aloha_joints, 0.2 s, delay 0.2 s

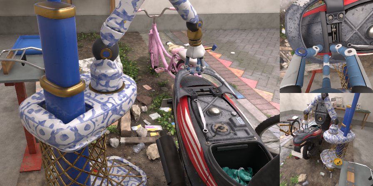R joints 42 24 16 114 -10 31 148, 469 -219 133, 19 -8 -98, -96 -22 -17, 24, tips 0 -20 147, 17 10 147, -17 10 147. Torso joints 478. Base. Camera -696 -799 705, 68 55 -49, 64 -77 3
[0.733, 0.423, 0.275, 1.987, -0.175, 0.548, 2.576, 0.17, 0.000, -0.020, 0.147, 0.017, 0.010, 0.147, -0.017, 0.010, 0.147, 0.478, 0.000, 0.000, 0.000]

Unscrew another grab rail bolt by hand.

[0.691, 0.712, 0.128, 1.519, -0.105, 0.906, 2.770, 0.17, 0.000, -0.020, 0.147, 0.017, 0.010, 0.147, -0.017, 0.010, 0.146, 0.478, 0.000, 0.000, 0.000]
